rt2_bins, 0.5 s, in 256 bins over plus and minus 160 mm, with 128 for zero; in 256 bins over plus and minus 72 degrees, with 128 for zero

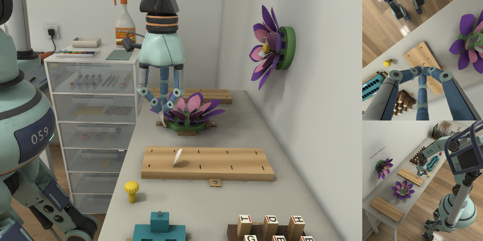R 380 -17 143, 0 0 -100, 82 57 0, 1, tips 0 -10 146, 6 3 147, -7 4 146. Base. Camera 481 -534 365, -10 89 -44, 99 13 3

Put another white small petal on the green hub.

0 137 197 129 127 128 211 255 128 128 128 128 128 128 128 128 128 128 128 128
